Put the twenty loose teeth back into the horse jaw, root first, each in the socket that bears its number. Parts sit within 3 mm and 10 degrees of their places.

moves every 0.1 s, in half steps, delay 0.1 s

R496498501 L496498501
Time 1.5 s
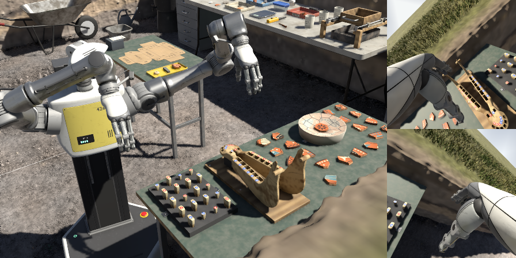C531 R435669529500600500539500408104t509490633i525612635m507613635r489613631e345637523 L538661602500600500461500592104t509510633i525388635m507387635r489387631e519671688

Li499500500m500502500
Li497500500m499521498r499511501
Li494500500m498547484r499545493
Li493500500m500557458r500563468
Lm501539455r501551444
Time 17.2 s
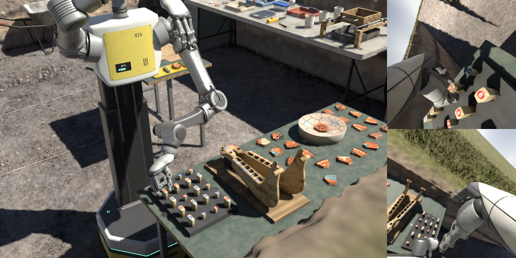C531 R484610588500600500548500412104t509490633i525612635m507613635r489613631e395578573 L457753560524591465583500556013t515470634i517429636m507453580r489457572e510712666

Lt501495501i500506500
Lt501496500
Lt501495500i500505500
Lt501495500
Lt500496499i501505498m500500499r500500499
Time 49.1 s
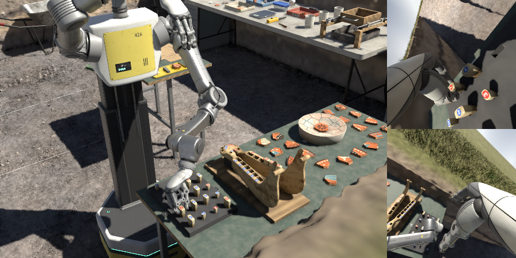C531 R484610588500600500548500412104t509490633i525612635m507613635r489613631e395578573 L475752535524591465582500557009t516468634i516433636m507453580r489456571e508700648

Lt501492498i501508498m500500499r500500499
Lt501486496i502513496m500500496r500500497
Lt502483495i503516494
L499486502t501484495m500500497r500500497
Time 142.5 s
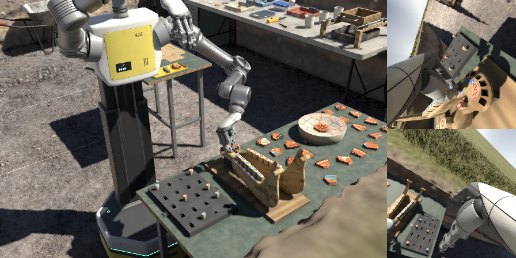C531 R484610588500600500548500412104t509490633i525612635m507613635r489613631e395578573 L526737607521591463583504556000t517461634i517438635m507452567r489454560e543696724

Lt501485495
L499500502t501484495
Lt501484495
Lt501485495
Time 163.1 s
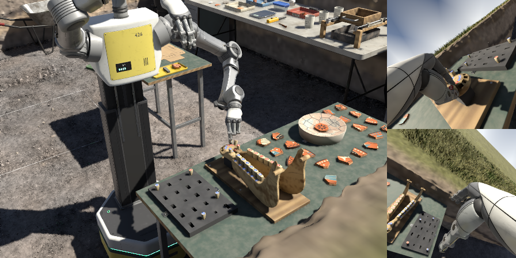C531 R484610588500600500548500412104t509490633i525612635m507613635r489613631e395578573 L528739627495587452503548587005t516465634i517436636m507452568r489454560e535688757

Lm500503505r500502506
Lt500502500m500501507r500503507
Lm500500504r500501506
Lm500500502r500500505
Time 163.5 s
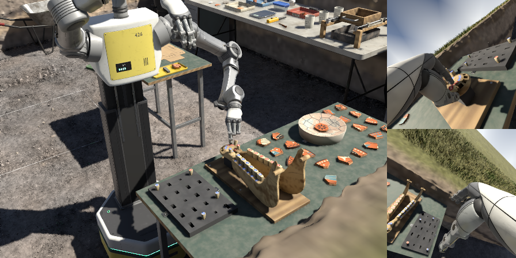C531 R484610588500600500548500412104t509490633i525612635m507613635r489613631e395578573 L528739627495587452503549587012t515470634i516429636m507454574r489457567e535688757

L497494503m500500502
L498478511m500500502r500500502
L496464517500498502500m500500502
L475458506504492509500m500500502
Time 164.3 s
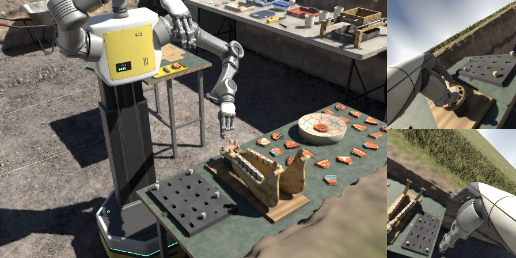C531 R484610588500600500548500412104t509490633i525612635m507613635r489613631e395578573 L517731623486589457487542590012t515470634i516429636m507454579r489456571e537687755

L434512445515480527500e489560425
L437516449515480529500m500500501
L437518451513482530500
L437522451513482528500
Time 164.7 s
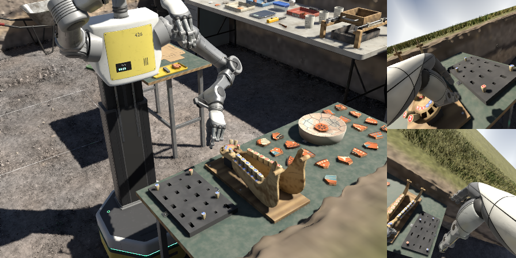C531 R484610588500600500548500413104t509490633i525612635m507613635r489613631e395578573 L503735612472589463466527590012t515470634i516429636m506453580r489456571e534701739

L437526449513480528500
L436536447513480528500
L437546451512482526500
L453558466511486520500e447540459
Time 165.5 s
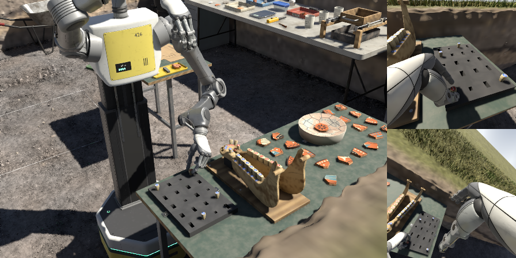C531 R484610588500600500548500412104t509490633i525612635m507613635r489613631e395578573 L484754596453582468443500582012t515470634i516429636m507453580r489456571e513721720

hold
hold
Lt500498500i500504499
Lt501495500i501507499
hold
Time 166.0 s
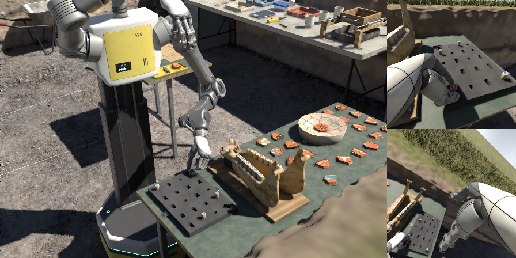C531 R484610588500600500548500412104t509490633i525612635m507613635r489613631e395578573 L484756596453582468443500582010t515468634i516431635m507453580r489456571e512722720

Lt501496500i501504500
Lt501496500i500503500
Lt500498500i499501500
Lt500494498i500505498m500500499r500500499
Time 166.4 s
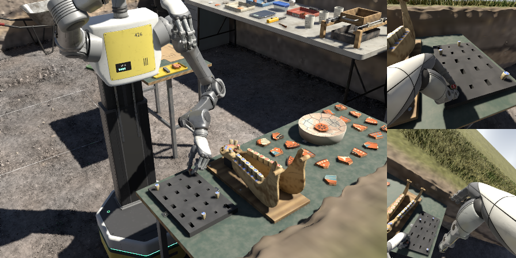C531 R484610588500600500548500412104t509490633i525612635m507613635r489613631e395578573 L484756597453582467443500582003t516464634i517436635m507453580r489456571e512722720

Lt501488496i502512496m500500497r500500497
L498496500t501484494i503516494m500500496
L498480500t501485495r500500497
L499458502t501485495m500500497r500500497
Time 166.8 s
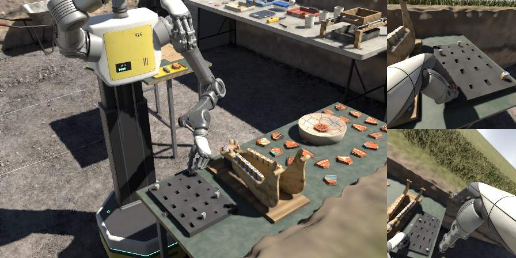C531 R484610588500600500548500412104t509490633i525612635m507613635r489613631e395578573 L484755597453582468443500582000t517462634i518438635m507453577r489456568e512722720

L501434506495502497500t501485495m500500497r500500497
L507418511488506494500t501485495m500500497r500500497
L525422529484510491500t501485495m500500497r500499497e547468534
L547436551479510488500t501485495m500500497r500499497e554454566
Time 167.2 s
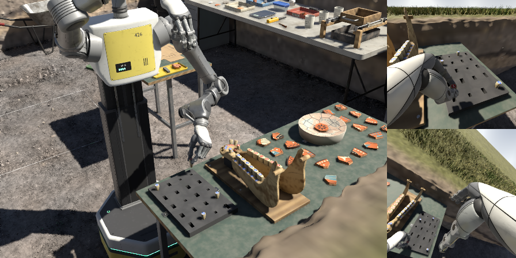C531 R484610588500600500548500413104t509490633i525612635m507613635r489613631e395578573 L485741598454581464446506584000t517462634i518438635m507453573r489456564e516720721

L560454566476512487500t501485495m500500497r500499497e546446594
L568470573475514487500t501485495m500500497r500499498e535438607
L571478576475514487500t501485495m500499497e525432609
L571482576475512487500t501485495r500498499e518432605
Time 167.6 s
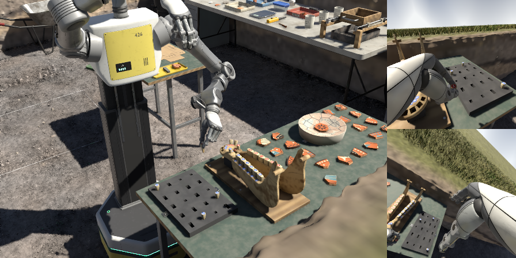C531 R484610588500600500548500413104t509490633i525612635m507613635r489613631e395578573 L499732612458579454455526586000t517462634i518438635m507453570r489455561e525708739

L570486574475512487500t501485495
L572490574475512489500t501485495
L568500562479510490500t501485495
L558514546484506491500t501485495
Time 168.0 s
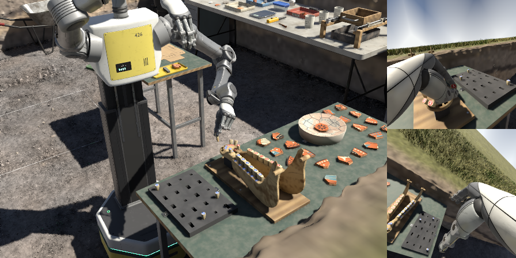C531 R484610588500600500548500412104t509490633i525612635m507613635r489613631e395578573 L515728627460573445466544583001t517462634i518438635m507452568r489453560e528694760

L537524520491504496500t501485495
L516528498t501485495
L504516491t501485495
Lt501485495
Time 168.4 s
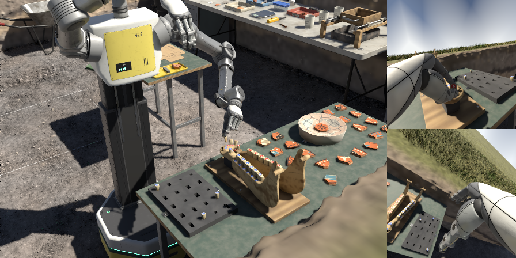C531 R484610588500600500548500412104t509490633i525612635m507613635r489613631e395578573 L522733630461571441469550581001t517462634i518438635m507452568r489453560e528691764

Lt501485495
L497498503t501485495
Lt501485495
Lt501485495
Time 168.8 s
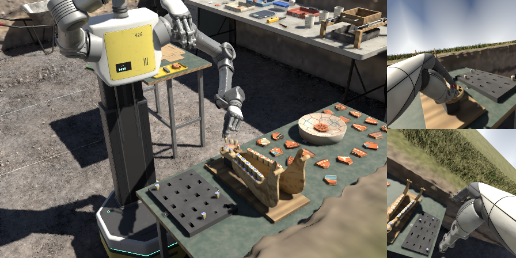C531 R484610588500600500548500412104t509490633i525612635m507613635r489613631e395578573 L522733630461571441469550581001t517462634i518438635m507452568r489453560e528691763

L498502499500498500500t501485495
L500508498499494502500t501485495
L501512496499494502500t501485495
L503516493498496500500t501485495
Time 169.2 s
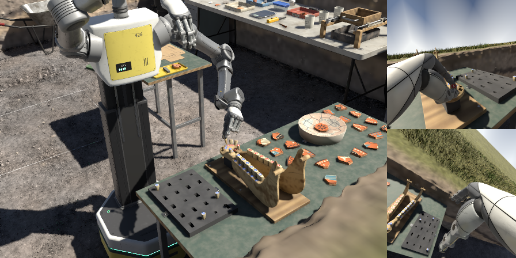C531 R484610588500600500548500412104t509490633i525612635m507613635r489613631e395578573 L522735629461570440466550580001t517462634i518438635m507452568r489453560e526693763

L502516491t501485495
L502516489t501485495
L500512492t501485495
L499508494t501485495
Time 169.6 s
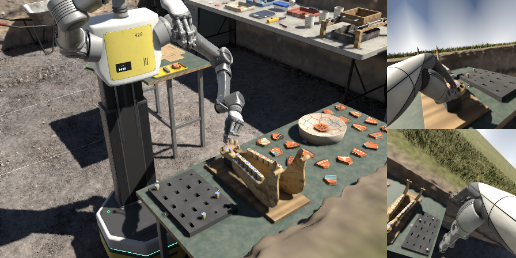C531 R484610588500600500548500412104t509490633i525612635m507613635r489613631e395578573 L523739627462570439466550579001t517462634i518438635m507452568r489453560e524697761

L500504498t501485495
Lt501485495
Lt501485495
L498500500t501485495
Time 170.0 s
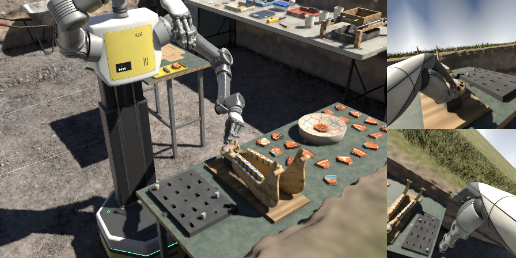C531 R484610588500600500548500412104t509490633i525612635m507613635r489613631e395578573 L524740626462570439466550579001t517462634i518438635m507452568r489453560e524698760

Lt501485495
Lt501485495
Lt500489496i501512496
Lt500496499i500504499
Lt500501500i501500500
Li501499500
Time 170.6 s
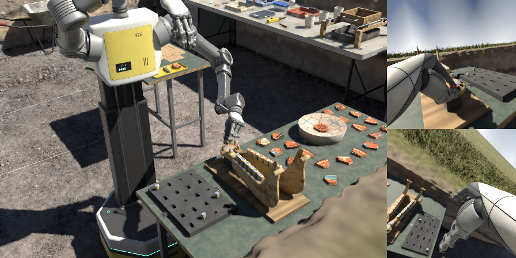C531 R484610588500600500548500412104t509490633i525612635m507613635r489613631e395578573 L524740626462570439466550579002t516462634i517437635m507452568r489453560e524698760

Lt500501500
Lt500501500i500499500
Lt499503500i499497500
Lt499505500i498494500m500500502r500502503
Lm500503505r500503507
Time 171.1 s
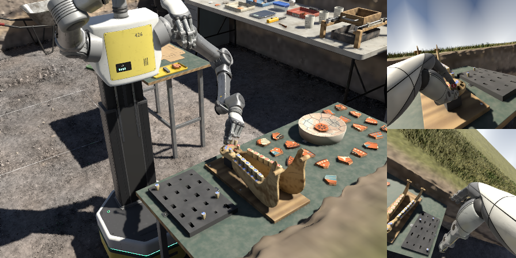C531 R484610588500600500548500412104t509490633i525612635m507613635r489613631e395578573 L524740626462570439466550579006t516465634i518434635m507452568r489453560e524698760

Lm500501507r500503507
L497494503m500500504r500501506
L494480510t500501500m500500502r500500504
L485464516m500500502r500500503
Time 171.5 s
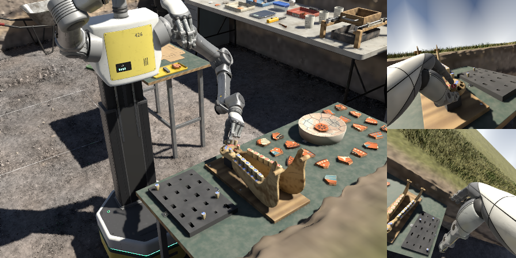C531 R484610588500600500548500412104t509490633i525612635m507613635r489613631e395578573 L523739627462570439466550579011t515469634i516429635m507453574r489456569e524698760

L462456505503500503500
L439458483508498506500m500500502
L425476458510496510500m500500502
L416496439511496512500m500500502
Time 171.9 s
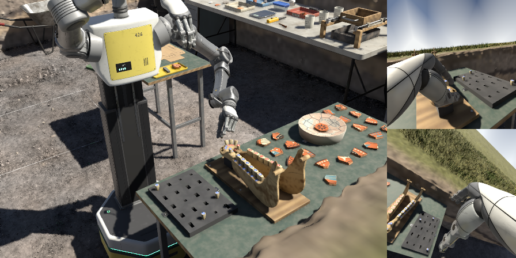C531 R484610589500600500548500412104t509490633i525612635m507613635r489613631e395578573 L514731626461571441463546581012t515469634i516429635m507454577r489456571e524696762

L414504430511496512500m500500502
L414506430513496511500m500500502e477562419
L412506432513496513500m500499502e474558414
L415508433513494513500e465558412
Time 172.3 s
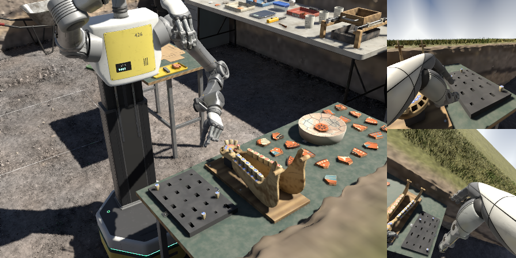C531 R484610588500600500548500412104t509490633i525612635m507613635r489613631e395578573 L496733611456572446456535583011t515469634i516429635m507454579r489456571e518710748

L415512433513494513500e456558408
L414514431513496513500e449552405
L416516431515496513500e443544406
L417516433515494513500e438538408
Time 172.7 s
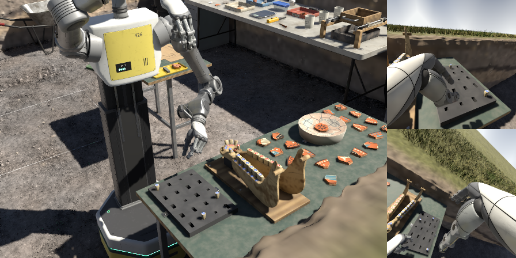C531 R484610588500600500548500412104t509490633i525612635m507613635r489613631e395578573 L478736596450572452450521584012t515469634i516429635m507453580r489456571e509722729

L417520433513494511500e434532411
L417522433511496512500
L420526436511496512500e436516420
L423536442510496510500e464504424
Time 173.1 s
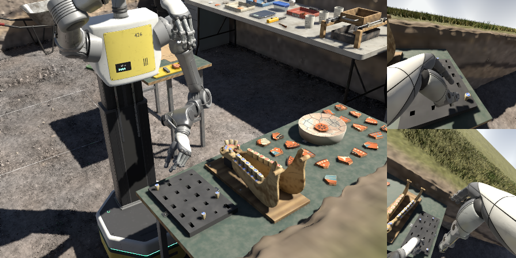C531 R484610588500600500548500412104t509490633i525612635m507613635r489613631e395578573 L460741581444571457446508584012t515469634i516429635m507453580r489456571e494729710

L445550457508496506500e501496442
L472560478505498505500e507496470
L492554494e498500492
L498538500e494500501
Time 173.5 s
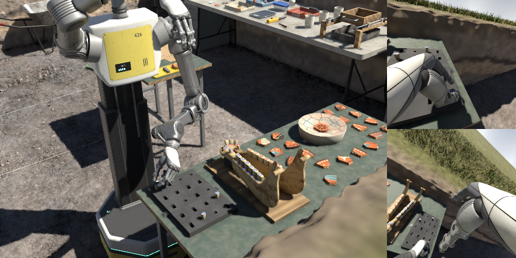C531 R484610588500600500548500412104t509490633i525612635m507613635r489613631e395578573 L450752573442571460444500583012t515469634i516429635m507453580r489456571e490730698

L501518504e496500501
hold
L500500502
hold
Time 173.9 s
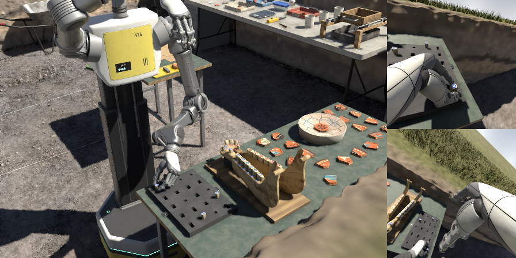C531 R483610588500600500548500412104t509490633i525612635m507613635r489613631e395578573 L450756573442571460444500583012t515469634i516429635m507453580r489456571e489730699

hold
hold
hold
L500498502
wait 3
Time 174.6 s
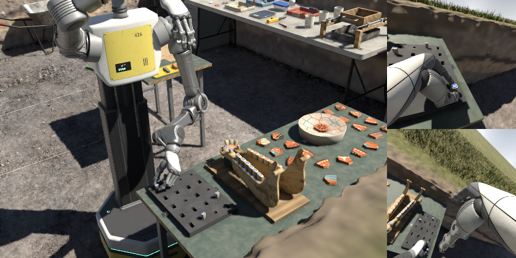C531 R484610588500600500548500412104t509490633i525612635m507613635r489613631e395578573 L450756573442571460444500583012t515469634i516429635m507453580r489456571e489730699

Lt500498500i500503500
Lt501494500i500505500
Lt500496500
Lt501497500i501505500
Lt500497500i500505500
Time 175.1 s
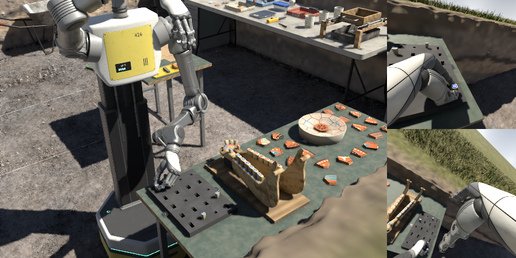C531 R484610588500600500548500412104t509490633i525612635m507613635r489613631e395578573 L450756573442571460444500583005t516465634i517434635m507453580r489456571e489730699

hold
Lt500499500i500501500
Lt500495499i501506498m500500499
Lt501489496i502513495m500500497r500500497
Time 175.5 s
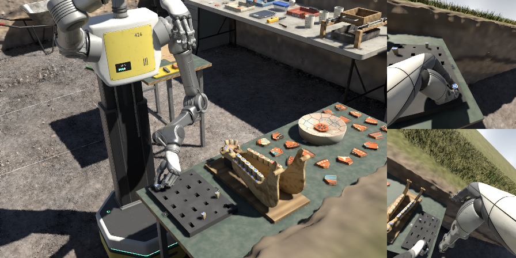C531 R484610588500600500548500412104t509490633i525612635m507613635r489613631e395578573 L450756573442571460444500583003t516464634i517437636m507453580r489456571e489730699

Lt501484494i503517493m500500496
L499488502t501484494i503515494r500500497
L499470502t501484495m500500497r500500497
L501448504500498498500t501485495i502515494m500500497r500500497
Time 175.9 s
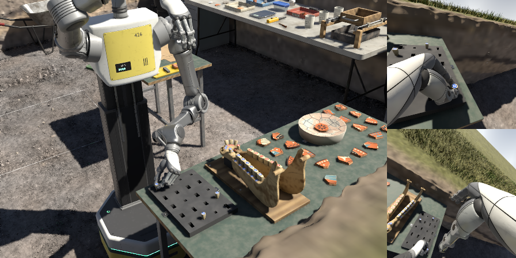C531 R484610588500600500548500412104t509490633i525612635m507613635r489613631e395578573 L450754573442571460444500583000t516462633i518439635m507453576r489456568e490730699

L503426505497498497500t501485495m500500497r500500497e516496490
L517420519492496494500t501485495m500500497r500499497e524496505
L540432540490494492500t501484495m500500497r500499497e530496532
L558450556490494490500t501484495m500500497r500499497e534494558
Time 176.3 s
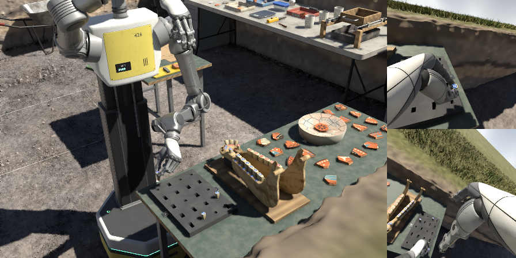C531 R483610588500600500548500412104t509490633i525612635m507613635r489613631e395578573 L453740576445571456442505581001t516462634i517439635m507453572r489456563e493729699

L569468566488494491500t501484495m500500497r500499498e534492576
L573480569485494489500t501484495m500499497e529490590
L574486571485492489500t501484495r500498499e524488595
L574488571485492487500t501484495
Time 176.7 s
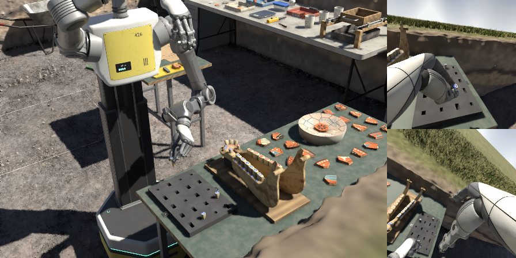C531 R484610588500600500548500413104t509490633i525612635m507613635r489613631e395578573 L469733590453571447439517577001t516462634i517439635m507452568r489454561e499728715

L573488569485492487500t501484495
L573488569485492487500t501484495
L574490571487490487500t501484495e495474594
L574492571487490487500t501484494e488470591
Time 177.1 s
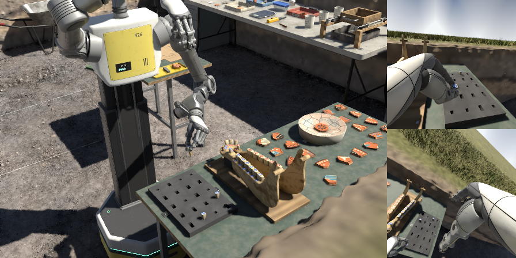C531 R484610588500600500548500412104t509490633i525612635m507613635r489613631e395578573 L485730604464568437436531571001t516462634i517439635m507451568r489453560e501723736

L573494569485492489500t501484494
L573494569485492489500t501484494
L573494569487492489500t501485495
L570502562490494490500t501485495
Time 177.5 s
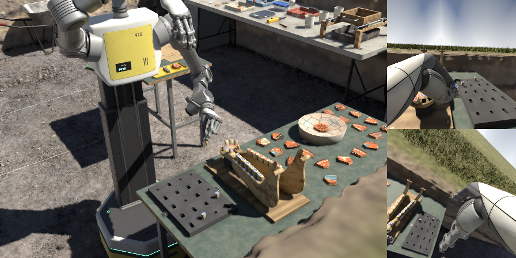C531 R484610588500600500548500413104t509490633i525612635m507613635r489613631e395578573 L502728619473564428436543563001t516462634i517439635m507451568r489453560e497717755

L565512549492494492500t501485495
L551522527493496496500t501484495
L530528505t501484495
L513522495t501484495
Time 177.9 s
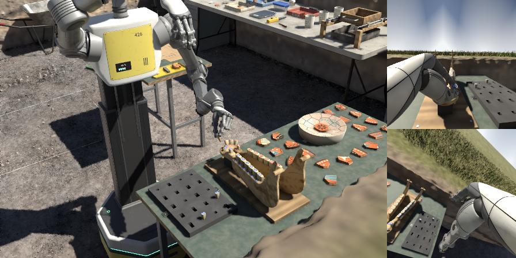C531 R484610588500600500548500412104t509490633i525612635m507613635r489613631e395578573 L515732627478561424436550559001t516462634i517439635m507451568r489453560e491714764

Lt501484495
L498500500t501484495
Lt501484495
Lt501484494
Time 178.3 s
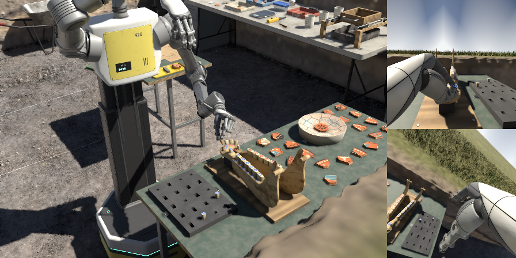C531 R484610588500600500548500412104t509490633i525612635m507613635r489613631e395578573 L516734626478561424436550558001t516462634i517439635m507451568r489453560e489715763

Lt501484494
Lt501484494
L496498499t501484495
Lt501484495
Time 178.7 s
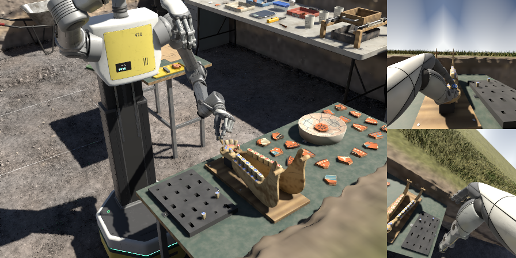C531 R484610588500600500548500412104t509490633i525612635m507613635r489613631e395578573 L516734626478561424436550558001t516462634i517439635m507451568r489453560e489715763

Lt501484495
Lt501484495
Lt501484495
L498500500t501484495
L502504500500498500500t501484494
L505508497t501484494
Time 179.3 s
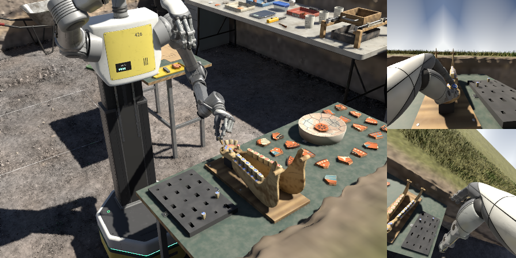C531 R484610588500600500548500412104t509490633i525612635m507613635r489613631e395578573 L516734626479561424436550558001t516462634i517439635m507451568r489453560e489715763

L507512494t501484494
L507516494502500500500t501484495
L505516495t501484495
L505516495t501484495
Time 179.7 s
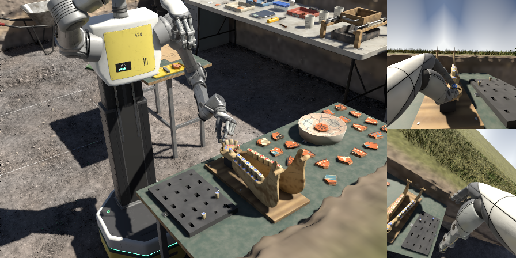C531 R484610588500600500548500412104t509490633i525612635m507613635r489613631e395578573 L518737625479562424435549558001t516462634i517439635m507451568r489453560e489716761

L503510495t501484495
L501506498t501484495
Lt501484494
L498500500t501484494
